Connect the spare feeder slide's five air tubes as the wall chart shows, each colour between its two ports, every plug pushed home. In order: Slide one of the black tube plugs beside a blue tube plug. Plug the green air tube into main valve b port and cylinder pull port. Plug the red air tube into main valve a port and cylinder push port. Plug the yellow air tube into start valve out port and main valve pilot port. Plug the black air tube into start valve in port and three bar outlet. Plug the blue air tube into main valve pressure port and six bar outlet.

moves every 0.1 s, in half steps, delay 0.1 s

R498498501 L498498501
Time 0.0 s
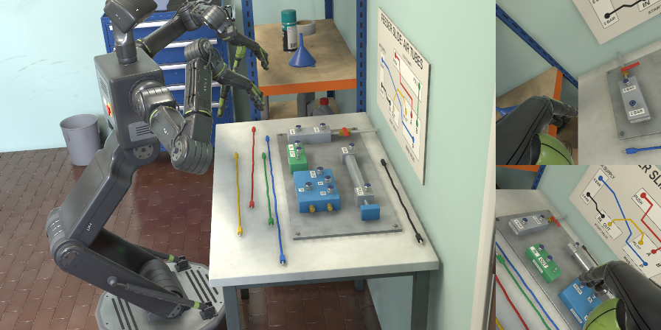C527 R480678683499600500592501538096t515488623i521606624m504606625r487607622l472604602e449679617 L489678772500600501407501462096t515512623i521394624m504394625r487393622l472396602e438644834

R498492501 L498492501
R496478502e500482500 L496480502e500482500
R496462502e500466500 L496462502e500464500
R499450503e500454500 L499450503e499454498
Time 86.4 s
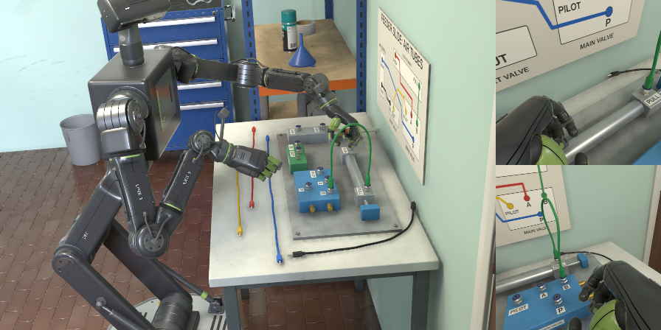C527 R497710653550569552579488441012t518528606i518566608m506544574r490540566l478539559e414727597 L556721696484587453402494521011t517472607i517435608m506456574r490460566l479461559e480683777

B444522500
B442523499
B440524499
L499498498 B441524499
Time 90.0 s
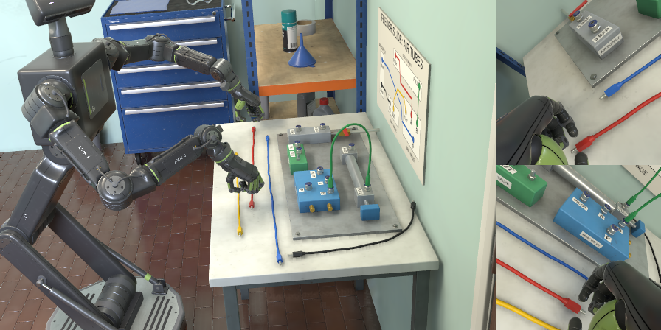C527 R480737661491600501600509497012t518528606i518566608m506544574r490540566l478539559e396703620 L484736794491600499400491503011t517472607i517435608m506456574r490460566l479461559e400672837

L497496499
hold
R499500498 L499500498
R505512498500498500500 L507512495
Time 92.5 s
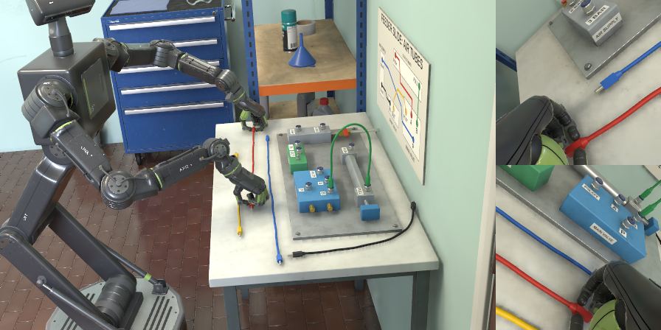C527 R484747660492600500600508499003t518533605i518559607m507544572r490540564l479539558e396705622 L488746794491600501400491503002t518466605i519442607m507456572r490460564l479461557e403676833

Rt501505499i501494498m500500497r500500497 Lm500500497r500500497
Rm500500497r500500497l501500498 Lt500495498m500500497r500500497l501499498
Rm500500497r500500497l500500498 Lt501494498i501506498m500500497r500500497l500500498
Rt500505498m500500497r500500497l500500498 Lm500500497l500500498
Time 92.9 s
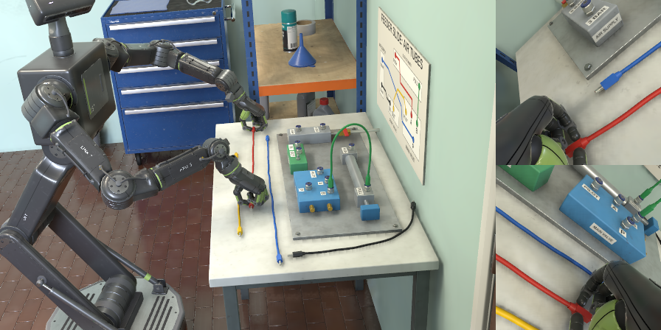C527 R484747660492600500600508499002t518534606i519558607m507544568r490540561l479540555e396704622 L488746794491600500400491503002t518466606i518442607m507456569r490460561l479460554e403676833

Rm500500497l500500498 Lm500500497r500499497l500500498
R497500499m500500497r500501497l500501498
R497500499498500501500 Lm500500497l500499499
R497500499492498501500m500501498l500501499 L497498497507500501500m500499498r499499499l500499499
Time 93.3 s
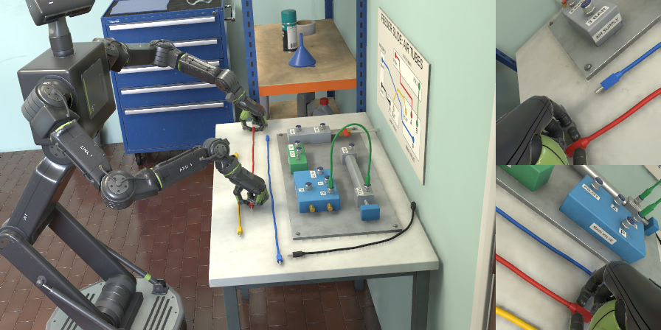C527 R484747660492600500600508499002t518534606i518558607m507544564r490541558l479540552e397704622 L488746794491600501400491503001t518466606i518442608m507456565r491459557l479460552e403676833

R497498499485498500500 L497498497515502500500
R497496499476498500500r499501499l500501499 L498496496526502500500
R498496501470498500500 L498496496532502499500i501506497m500500499r500499499l500499499
R498496501465498500500 L498496496535504500500
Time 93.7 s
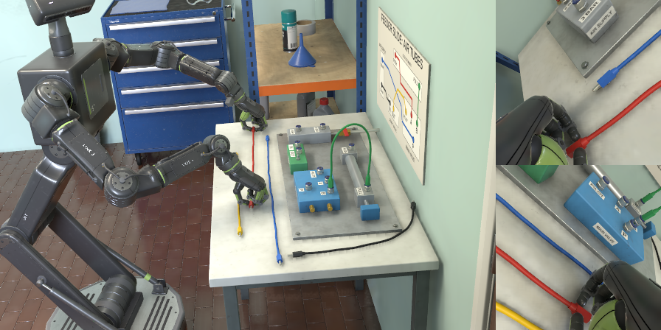C527 R483747660491599486600509499003t518534606i518558607m507545563r490542557l478542551e399704624 L488746795492599515400491503002t518466606i518442608m507455563r490458557l478459551e405677832

R498496501462496499500 L498496496537504499500
R499496503462496499500 L498496496539502498500e529508476
R498498501464498498500 L498498496538502497500
R498498501465498500500 L498498496536504497500
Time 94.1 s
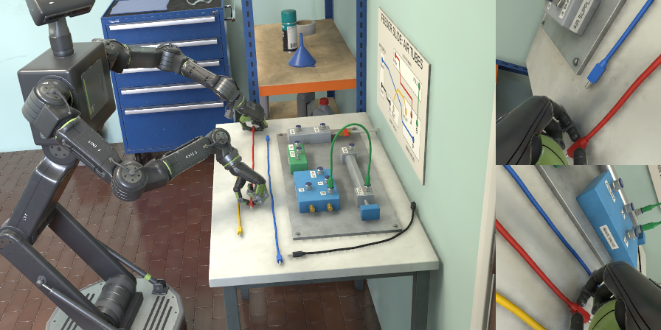C527 R484746659492591459600508499003t517534606i518558607m507545563r490542556l478542551e403702629 L488745795493591541400492502002t518466606i518443608m507455562r490458556l478458551e410679828

R496498502463496501500 L497498497537504499500
R496500502462496499500 L497500499539504498500
R498500501462498499500 L499500498537502499500
R497500499467498499500 L499500498535502500500
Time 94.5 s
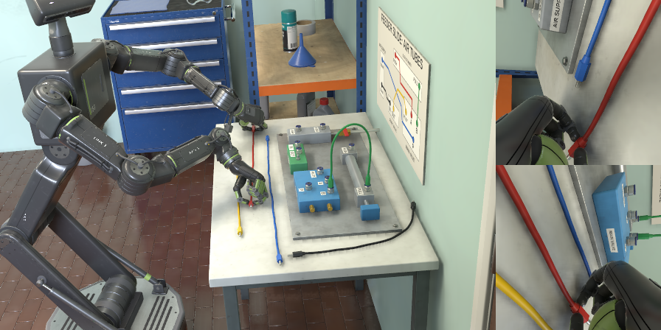C527 R484746659494577436600507499003t517534606i518558607m507545563r490542556l478542551e407701635 L488744796496577564400493503002t518466606i518442608m507455562r490458556l478458551e415683822

R497500499471498499500 L497500499530502500500
R497500499476498500500 L497500499523502499500
R497500499482498499500 L497500499519502498500
R497500497489498500500
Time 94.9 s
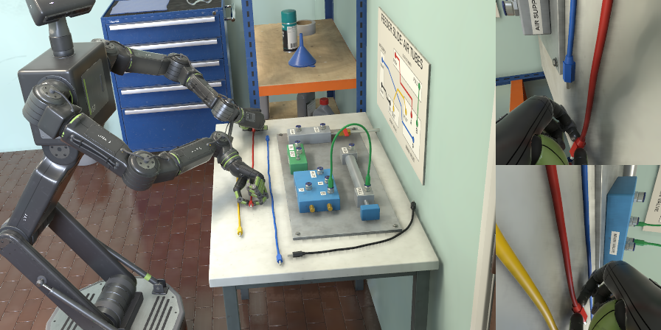C527 R484745658495562422600507499003t518534606i518558608m507545563r490542556l478542551e409701641 L488744796498562578400493503002t518467607i518442608m507455562r490458556l478458550e419686816

hold
R497498499500500500500
hold
hold
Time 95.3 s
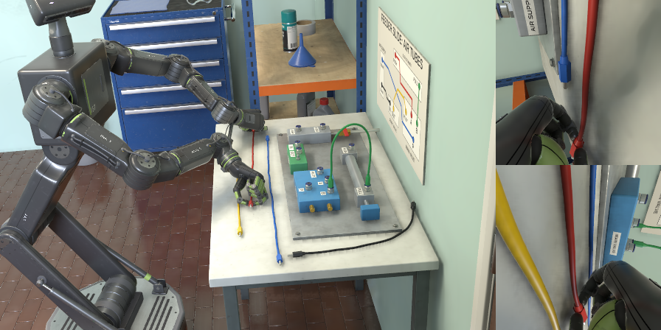C527 R484745658495560420600507499003t518534606i518558607m507545563r490542556l478542551e409701642 L488744796498560580400493503002t518466606i518442608m507455562r490458556l478458550e420686815

hold
hold
hold
hold
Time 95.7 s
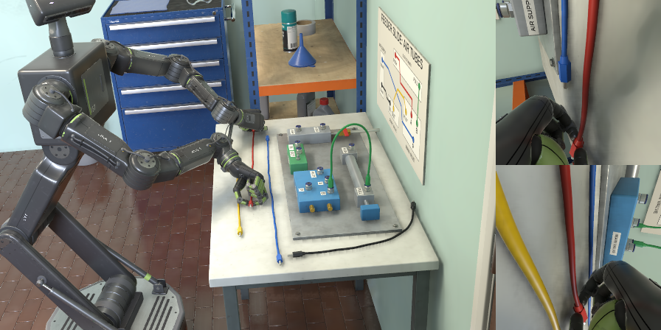C527 R484745658495560420600507499003t518534606i518558607m507545563r490542556l478542551e409701642 L488744796498560580400493503002t518466606i518443608m507455562r490458556l478458550e420686815

hold
hold
hold
Lt499494497r500499500
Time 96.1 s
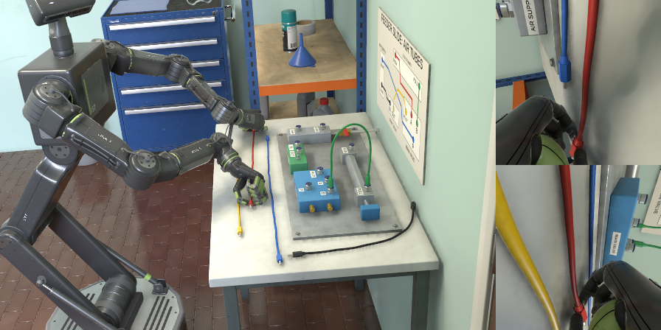C527 R484745658495560420600507499003t518534606i518558607m507545563r490542556l478542551e409701642 L488744796498560580400493503002t518466606i518443608m507455562r490458556l478458550e420686815

hold
Rt501510495i502490494m500500501r500501500l500500501 Lt500489495i502510495m500500501r500500501l500500501
Rt502516491i503485490 Lt501483491i503515490
Rt502517490i504484490 Lt502482490i504517489
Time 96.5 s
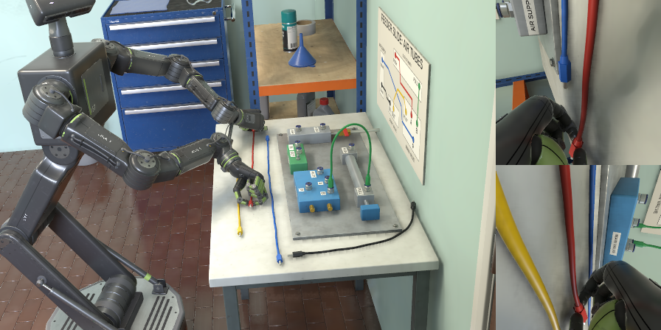C527 R484745658495560420600507499003t518534606i519557607m507545563r490542556l478542551e409701642 L488744796498560580400493503002t518466606i519443608m507455563r490457557l478458551e420686815

Rt501516491i503485491m500500499l501500499 Lt502482490r500500499
R499490498503502497500t501515492 L497492499497498499500
R499478498511508491500 L499482498491496495500m500500499
R500466500520514485500e503490486 L501470497483494492500i504518488
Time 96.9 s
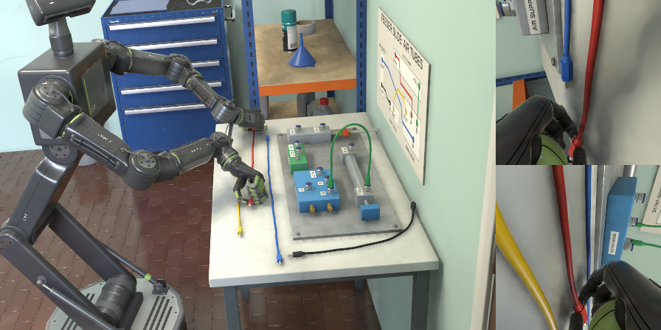C527 R484744658495561421600505498002t519534606i519557607m507545563r490543556l478542551e409701642 L488743796498562579400494502001t518465606i518443608m507455563r490457556l478458551e420686815

R500458500527520477500 L501462493476490489500
R500454500532524473500 L504458489468488486500
R498456501535526470500 L508458483462486484500e491480519
R498460501535528470500 L512460482460486483500e491478519
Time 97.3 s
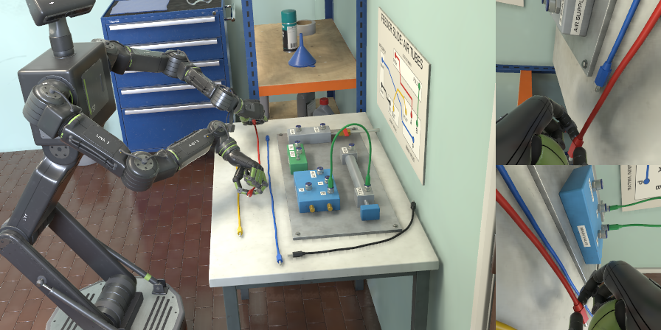C527 R484736660497578437598490482002t519534606i519557607m507545563r490543556l478542551e409700638 L489737794499577564400502495001t518465606i518443608m507455562r490457556l478458551e417683820

R498460501535528470500 L514462481460486483500e488486518
R499460503535528470500 L514464477460488483500
R500464500533530470500t501516491i503485490 L517464473460488483500
R502468499532532469500 L525464463458490483500
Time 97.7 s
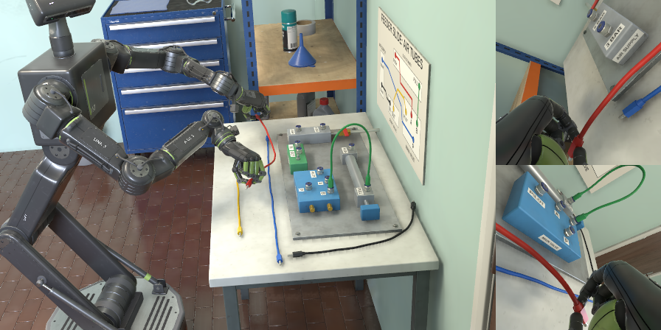C527 R485729661506591460587476458002t519534606i519557607m507545563r490543556l478542551e407702636 L493730788504592538402512483001t518465606i518443608m507455562r490457556l478458551e415680824

R502470499530534469500i503484489 L534468453457492486500
R503472501528534470500t501516491 L543470444457494486500
R504472500528534468500 L549470437457496486500
R504474498528534468500 L550470435457498486500
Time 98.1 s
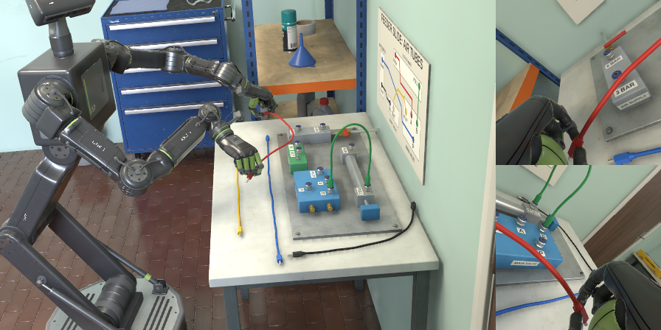C527 R486722662520596478567471432002t519535606i519557607m507545563r490543556l478542551e405705638 L501723777513599507405514473001t518465606i518443608m507455562r490457556l478458551e416680823

R502476499528534468500e496508517 L549472433457498486500
R504478500528534468500e497506519 L548476431455498487500
R506480499528536468500e498508525 L550482426456498489500
R512488501525536467500e501510532 L551490421459500492500
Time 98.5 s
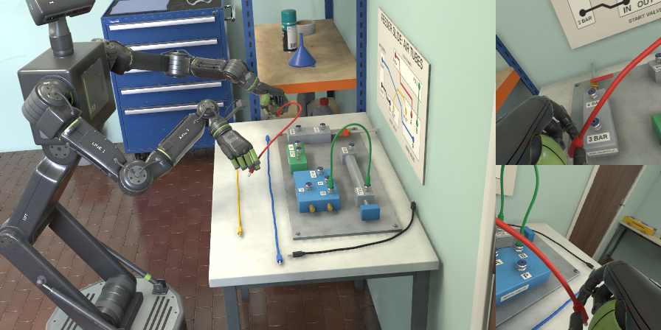C527 R488717663539592491540475412002t519535606i519557607m507545563r490543556l478542551e404707642 L513718761521594474406512467001t518465606i518443608m507455562r490457556l478458551e420683817

R516496502521538467500 L550496415460502493500
R519502503519538468500 L548500416461502495500
R521504504519538468500 L546504416463504496500e530514439
R521504504517536469500 L542504425470504496500
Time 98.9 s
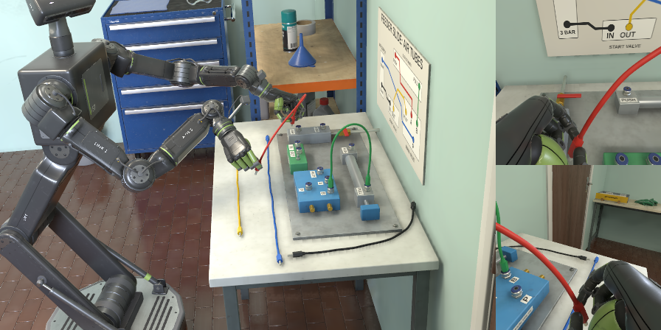C527 R493716664558581492508484402002t519535606i519557607m507545563r490543556l478542551e404709650 L524717741523582447406505466001t518465606i518443608m507455562r490457556l478458551e426688805

R519502505516532471500e514486527 L536502436474502496500
R514500503514526477500e519478509 L527502447479502496500
R511500500510520483500e519478503 L521500458483502496500
R506500499506514489500e514484503 L512500473488500499500
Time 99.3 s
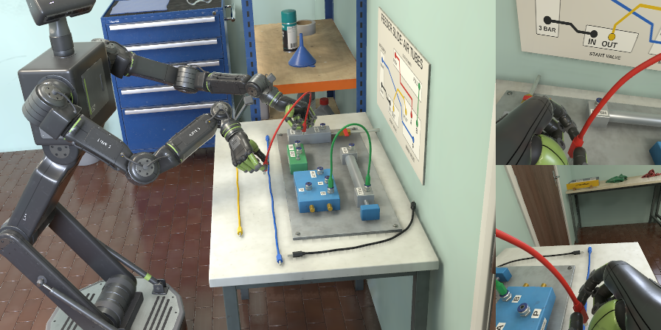C527 R498717664571569486484496401002t519535606i519557607m507545563r490543556l478542551e407707655 L532718728523570432405500468001t518465606i518443608m507455562r490457556l478458551e430690794

L503498488496500500500
hold
hold
hold
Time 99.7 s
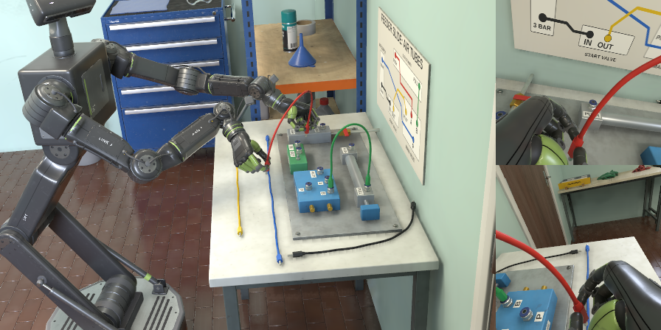C527 R499717664572567484480499402002t519535606i519557607m507545563r490543556l478542551e409705655 L533718725523567430405499468001t518465606i518443608m507455562r490457556l478458551e432691790

hold
L497498497
R497496497 L496498495
R497496497
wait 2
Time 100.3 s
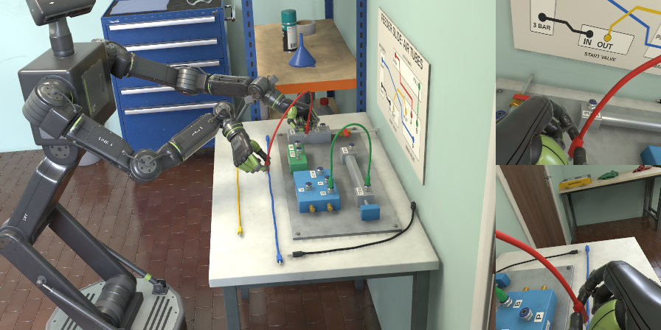C527 R499717664572567484480499402002t519535606i519557607m507545563r490543556l478542551e409705655 L533718725523567430405499468001t518465606i518443608m507455562r490457556l478458551e432691790

B503501500
Lt501483491i504518486 B512502500
B524505501
B535507501
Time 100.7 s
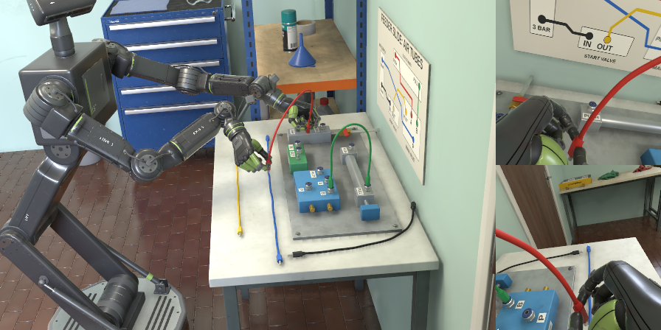C527 R501716664573567484480499402002t519535606i519557607m507545563r490543556l478542551e411705655 L535717725523567430405500468001t518465606i519443608m507455562r490457556l478458551e434691790

B542509501
B545509501
Rt501516492i503483488 B542509501
B535507501
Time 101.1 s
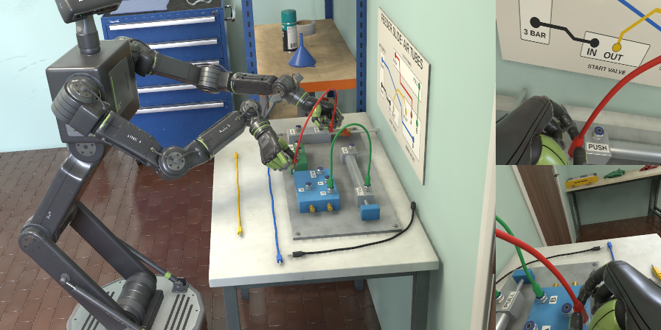C527 R522717666572568484480499402002t519535606i519557607m507545563r490543556l478542551e428705657 L556719726523568430405499468001t518465606i519443608m507455562r490457556l478458551e451691791

B525505501
B512503501
hold
hold
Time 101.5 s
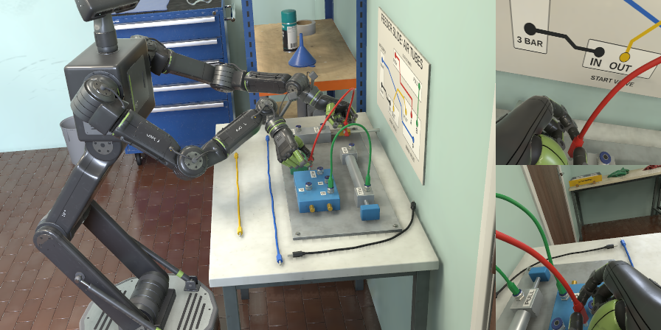C527 R531717667572567485480499402002t519535606i519557607m507545563r490543556l478542551e440705657 L564719727523568430405499468001t518465606i519443608m507455562r490457556l478458551e462691793

L495496498
hold
hold
hold
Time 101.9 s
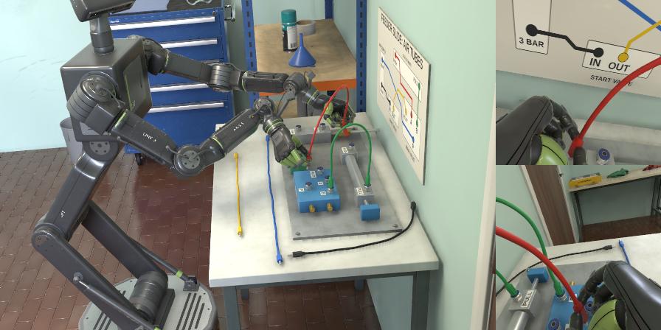C527 R530717667572567485480499402002t519535606i519557607m507545563r490543556l478542551e440705657 L563718727523568430405499468001t518465606i519443608m507455562r490457556l478458551e462691792

hold
hold
hold
hold
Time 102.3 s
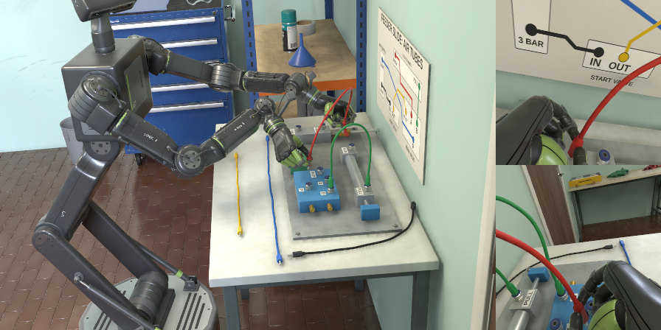C527 R530717667572567485480499402002t519535606i519557607m507545563r490543556l478542551e440705657 L563718727523567430405499468001t518465606i519443608m507455562r490457556l478458551e462691792

hold
hold
hold
hold
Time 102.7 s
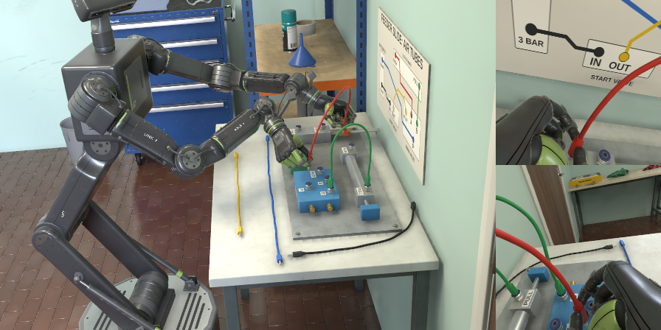C527 R530717667572567485480499402002t519535606i519557607m507545563r490543556l478542551e440705657 L564718727523567430405499468001t518465606i519443608m507455562r490457556l478458551e462691792

hold
Lt501484492
R505498498499500498500 L500496489499500498500
R524502496495500493500e515480500 L505496472495500493500
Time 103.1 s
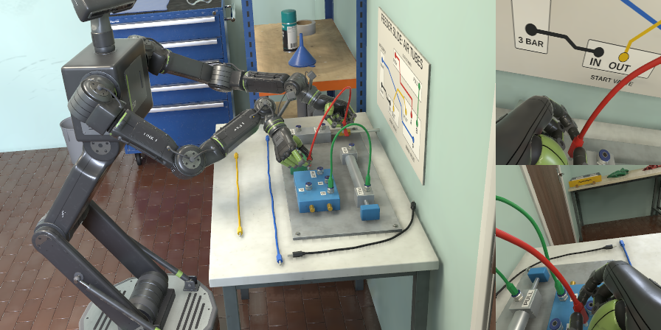C527 R530717667572567485480499402002t519535606i519557607m507545563r490543556l478542551e440705657 L564718727524567430405499467001t518465606i519443608m507455562r490457556l478458551e462691792

R539504494491500489500e523468499 L509496457489500490500
R546506491488498488500e526464504 L513500449488500488500
R542506492491498489500e522466510 L513500451491500489500
R533506495495500493500e518468512 L509502461492500492500
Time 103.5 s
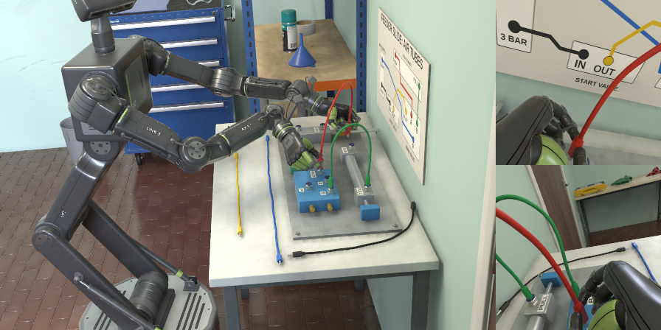C527 R540718665577560480481493402002t519535606i519557607m507545563r490543556l478542551e444699657 L566718718528560425405504468001t518465606i519443608m507455562r490457556l478458551e463693786

R520506496498500496500e515476509 L504502474496500495500
L500502489
hold
hold
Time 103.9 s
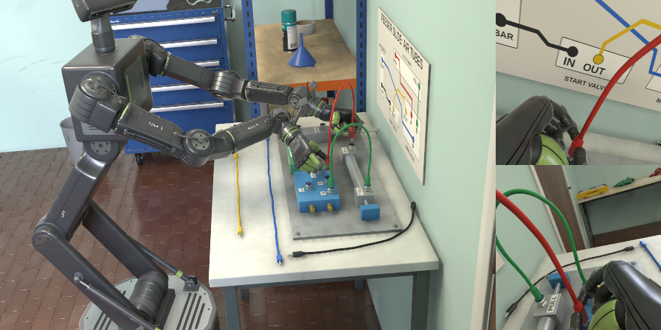C527 R544720665579558479480492402002t519535606i519557607m507545563r490543556l478542551e447695659 L568719714529558424405505468001t518465606i519443608m507455562r490457556l478458551e463694781

hold
R497504497 L495502498
R497508497e502496499 L495508498
R497512497e504494498 L495512498
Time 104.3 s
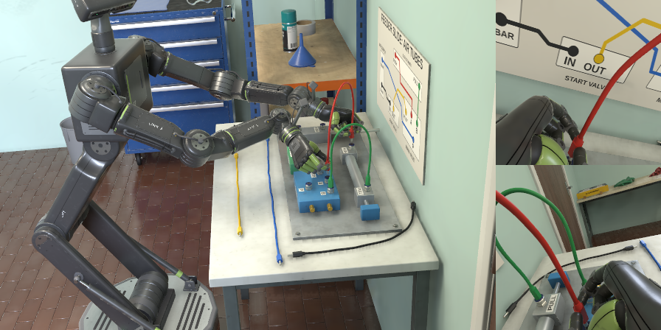C527 R544721665579558480481492402002t519535606i519557607m507545563r490543556l478542551e447695659 L568720713529558424405505468001t518465606i519443608m507455562r490457556l478458551e463694781

R497510497e503494501 L495512498
R497510499e503494503 L497510497
R497510499e503494503 L497508499
L496510500
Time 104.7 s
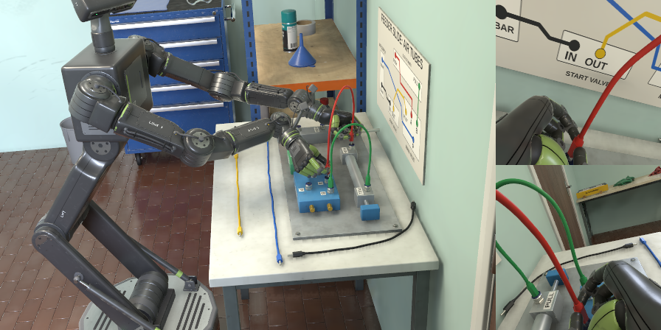C527 R544723664579558479481492402002t519535606i519557607m507545563r490543556l478542551e447694658 L568722713529557423405506468001t518465606i519443608m507455562r490457556l478458551e463695780

hold
hold
hold
L496512500
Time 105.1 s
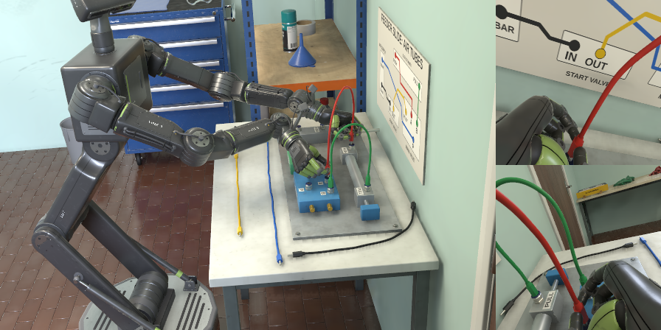C527 R544723664579558479480492402002t519535606i519557607m507545563r490543556l478542551e447694658 L568722713530557423405506468001t518465606i519443608m507455562r490457556l478458551e463695780

L496516500
hold
hold
hold
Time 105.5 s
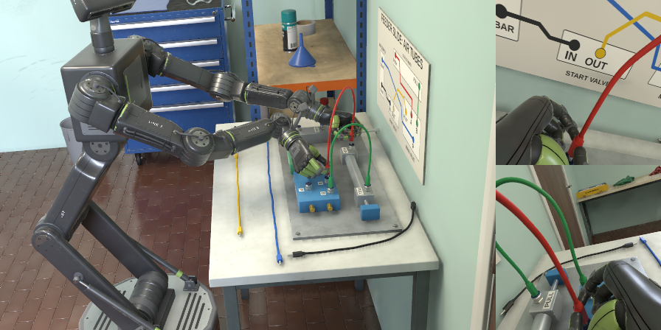C527 R544723664579558479480492402002t519535606i519557607m507545563r490543556l478542551e447694658 L568722713530557423405506468001t519465605i519443607m507455562r490457556l478458551e463695779

Ri504483487
Lt500485494
hold
hold
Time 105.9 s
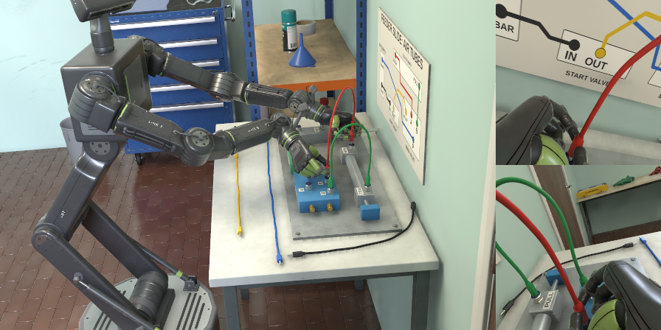C527 R544723664579558479480492402002t519535606i519557607m507545563r490543556l478542551e447694658 L568722713530557423405506468001t519465606i519443607m507455562r490457556l478458551e463695779

hold
hold
R496514502t501519490i505480484 L496524500t501481491i505521484
R496524502t501520489i505480483e499500507 L494536501t501480490i505521483
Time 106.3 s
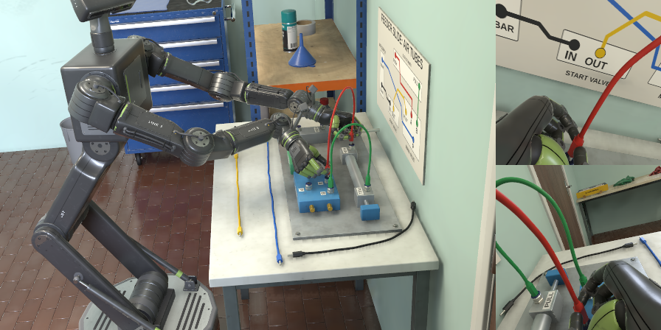C527 R544724664579558479480492402002t519535606i519557607m507545563r490543556l478542551e447694658 L568722713530557423405506468001t519465606i519443607m507455562r490457556l478458551e463695779

R496532502e500500509 L493546503i505522483
R496536502i505479483e500502509 L490554502t501479487i505521486
R495544504e499504512 L492556501
R495542502t500521487i504481487e499504512 L496544502
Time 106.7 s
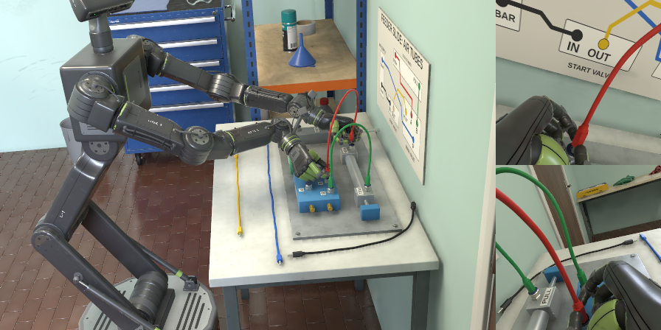C527 R544727664579557479480492402001t521535605i519557606m507545563r490543556l478542551e448693659 L567728713529558424405506468000t520459603i520449604m507455562r490457556l478458551e463695778

R495536502e497506508 L498528501t501484490i504515490
R495532502502500504500 Lt501483490
R496530502 Li504516489
Lt501482489i504517488
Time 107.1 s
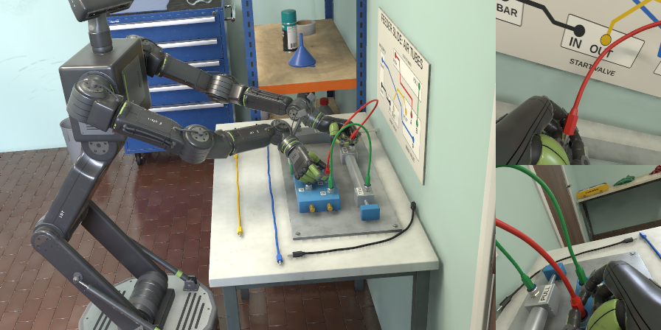C527 R543728664580557479481491402000t523536604i519558607m507545563r490543556l478542551e448693660 L567729713530556423406507468000t520458603i520449605m507455562r490457556l478458551e462696777

hold
Lt501482488
Li504518487
hold
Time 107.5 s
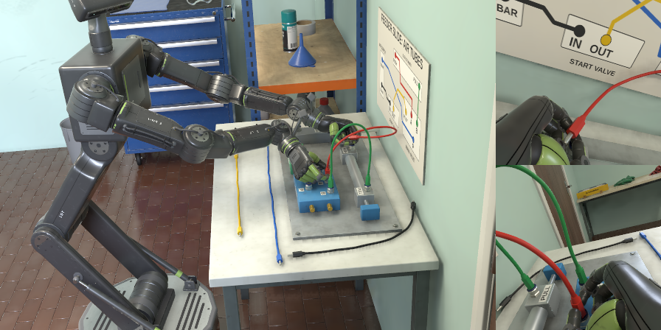C527 R543729664580557479481491402000t523536604i519558607m507545563r490543556l478542551e448693660 L567729713530556423406507468000t520458603i520450605m507455562r490457556l478458551e462696777

hold
Lt501481488
hold
hold
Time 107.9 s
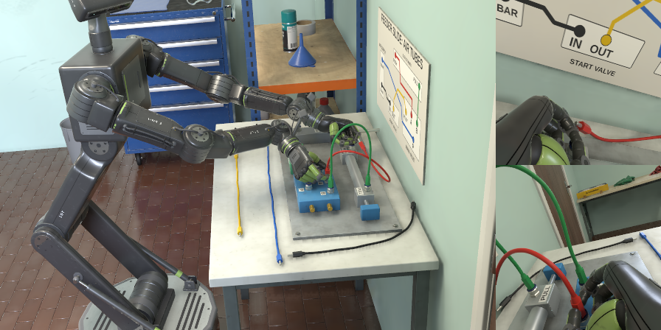C527 R543729664580557479481491402000t523536604i519558607m507545563r490543556l478542551e448693660 L567729714530556423406507468000t520458604i520450606m507455562r490457556l478458551e462696777

hold
Li504518486
Lt501481487
hold
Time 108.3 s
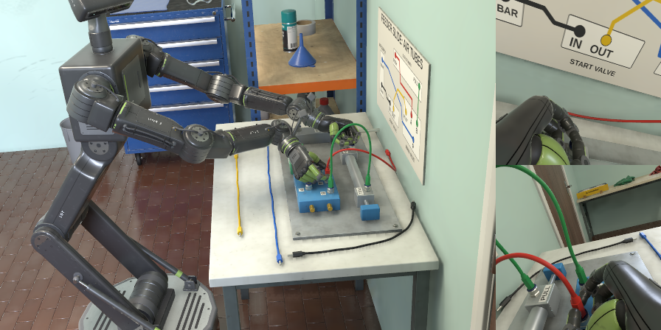C527 R543729664580557479481491402000t523536604i519558607m507545563r490543556l478542551e448693660 L567729714530556423406507468000t520458604i520450606m507455562r490457556l478458551e462696777

hold
hold
hold
hold
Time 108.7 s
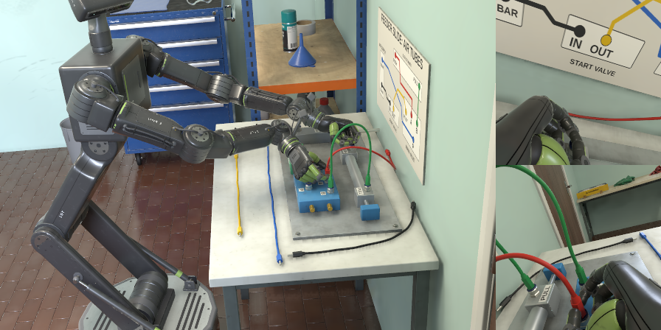C527 R543729664580557479481491402000t523536604i519558607m507545563r490543556l478542551e448693660 L567729714530556423406507468000t520458604i520450606m507455562r490457556l478458551e462696777

R497518499 L497520499
R497508499 L497510499
R497498499e503492488 L497502497i504519486
R499492498e506488489 L497494497
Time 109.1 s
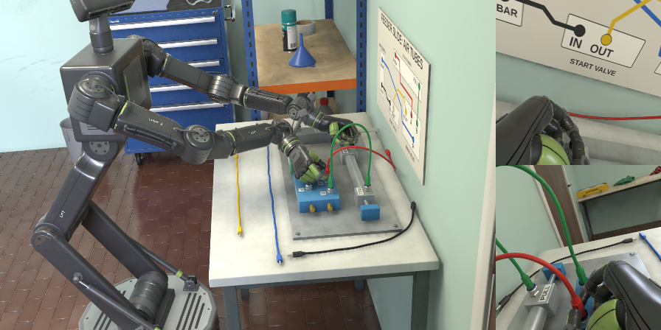C527 R543728664579558479481491402000t523536604i519558608m507545563r490543556l478542551e448693659 L567728714530557424406506468000t520458604i520450606m507455562r490457556l478458551e462696778

R498490496e503492492 L497492497t501480486l501500499
R497492497 Li505519485
Lt502479485i505519484
hold
